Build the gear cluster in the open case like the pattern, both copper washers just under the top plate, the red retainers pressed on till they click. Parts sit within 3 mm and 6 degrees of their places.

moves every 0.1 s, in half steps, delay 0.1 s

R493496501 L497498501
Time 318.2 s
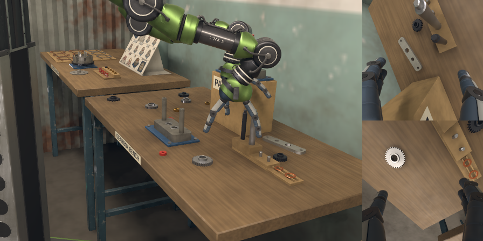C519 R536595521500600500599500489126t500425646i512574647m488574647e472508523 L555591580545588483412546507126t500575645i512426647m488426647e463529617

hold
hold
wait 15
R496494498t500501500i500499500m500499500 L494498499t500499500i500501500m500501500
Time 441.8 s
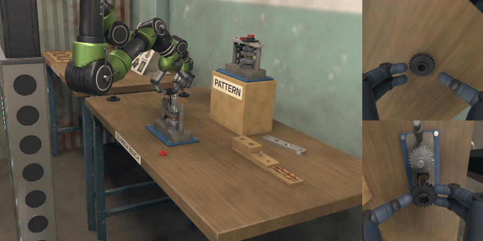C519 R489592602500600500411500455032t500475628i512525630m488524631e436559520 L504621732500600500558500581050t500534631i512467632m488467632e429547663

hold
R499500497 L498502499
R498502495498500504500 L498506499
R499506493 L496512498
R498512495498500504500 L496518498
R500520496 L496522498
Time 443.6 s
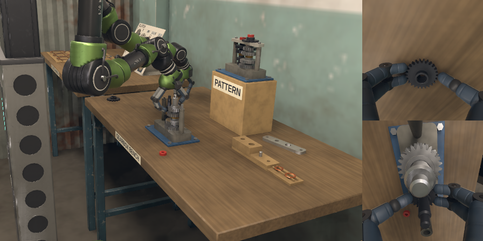C519 R489608602497600498411497455032t500475629i512525630m488524631e435559518 L504629733500600500558499581049t500534630i512467632m488467632e431545664

Rt500505498i500495498m500495498 Lt500495499i500505499m500505499
R499494497t500500499i500500501m500500501
R499484497t500499499i500502500m500502500
R499470497t500498499i500503500m500503500 Lt500498500i500506500m500498500
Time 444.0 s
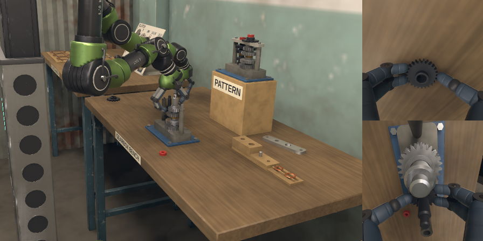C519 R489608602497600498411497455033t500474629i512525631m488524631e435559518 L504629733500600501558499581044t500531630i512470631m488470631e431545664

R498444499t500497499i500504499m500504499 Lt500497499i500502499m500503499
R498424499t500494501i500506500m500507500 Lt500493497i500505498m500506498
R498418499m500505500 Lt500488495i500507497m500510497
R498424499t500496501 Lt500488495i500508497
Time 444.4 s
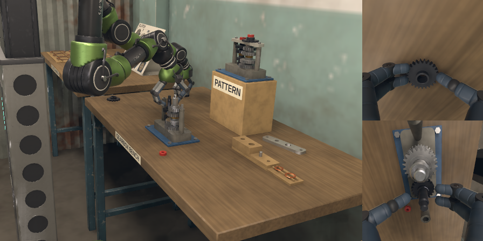C519 R489600602497600499411497455041t500471629i512529630m488529631e435559519 L504629733500600500558499581042t500530629i512472631m488471631e431545664

R499448497 Li500508497
Rm500501500
hold
hold
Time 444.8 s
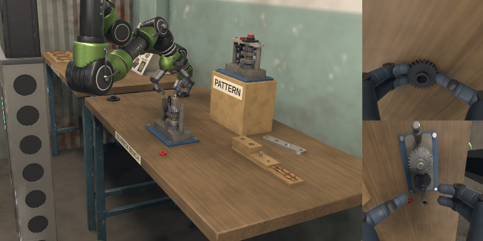C519 R489591602497600499411497455047t500467630i512532631m488532631e436559521 L504629733500600500558500581040t500529629i512472631m488472631e431545664

R498498499
hold
R500498496 L499490493
R502498490500502500500 L497476479500502500500
R507498481500506500500 L495458454500506500500
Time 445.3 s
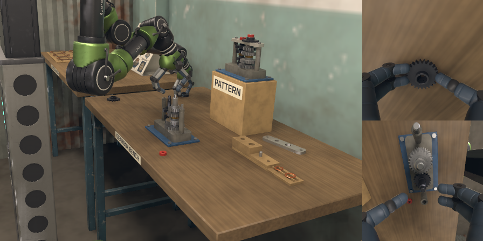C519 R489590601497600498411497455048t500467630i512532631m488532631e436559521 L503629732500600500558500581040t500529629i512472631m488472631e431546664

R510496474501508498500 L491446421500508500500
R514496465501510498500 L486442392500512500500
R518494457501512498500 L484444373500514500500
R520494452500514500500 L483446366500514500500
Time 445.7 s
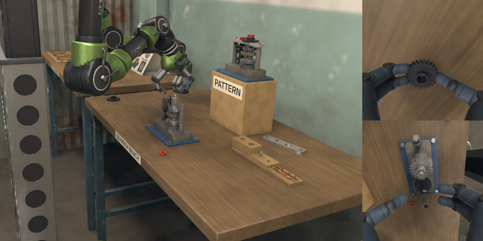C519 R491590598498600499409497459048t500467630i512532631m488532631e435559520 L502621720500600500562500578040t500529629i512472631m488472631e424551656

R524492449500516500500 L484450364500514500500
R524492447501516498500 L484452363498514499500
R524492447501516498500 L484454363497514501500
R524492447499516497500 L484454363497514501500
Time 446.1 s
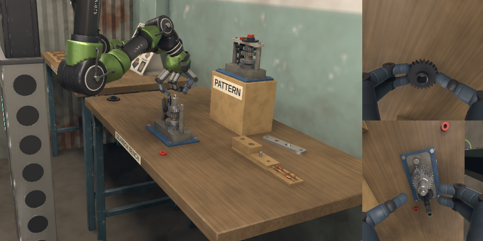C519 R495589590498600500406498467048t500467630i512532631m488532631e431558518 L500613698501600500568499573040t500529629i512472631m488472631e413557643

R524494447499516497500 L483456362499514502500
R524492447499516497500 L483458360500514500500
R524492447501516498500 L483458360500516500500
R524492447501516498500 L483458360498516499500
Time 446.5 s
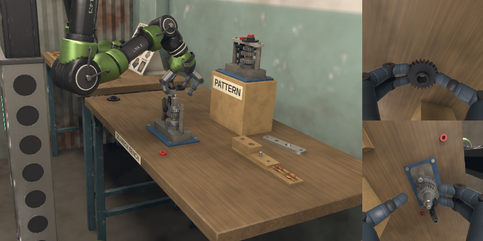C519 R500588580498600500403499477048t500467630i512532631m488532631e427557516 L497605673501600501574499567040t500529629i512472631m488472631e402559634

R523492447498516499500 L483460362497516501500
R523494447498516499500 L483460360497514501500
R524494447498516499500 L485462361499514502500
R524494447499516497500 L483462360499514502500
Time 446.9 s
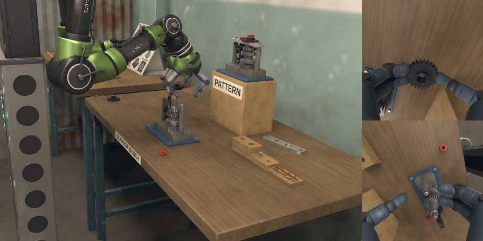C519 R504587573499600500401499485048t500467630i512532631m488532631e424557517 L495600653500600500579499561040t500529629i512472631m488472631e397560632

R524492447501516498500 L483464360498514499500
R524492449501516498500 L483464360498514499500
R523492451499516497500 L484466358498516499500
R518492456499514497500 L484470358499516502500t500490497i500509497m500509497
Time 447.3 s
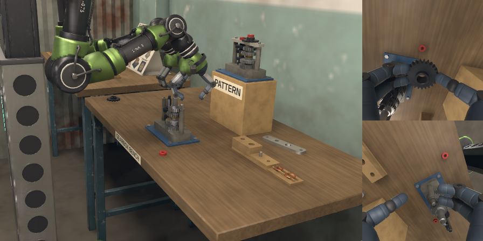C519 R508586564499600500400499493048t500467630i512532631m488532631e421557519 L492594631501600501584499555040t500529629i512472631m488472631e394560631

R517494459499512497500 L484474358499516502500
R513494467500510500500 L485484370497514501500
R510496474500508500500 L487496390497512501500
R506496483 L490504422
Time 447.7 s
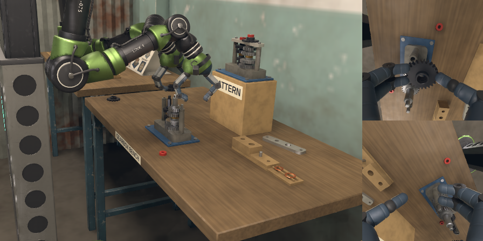C519 R511585558500600500400500500048t500467630i512532631m488532631e420557521 L490590609500600500588499547040t500529629i512472631m488472631e397560630

R502498490
R500498496498502499500 L496502480
L498500495
hold
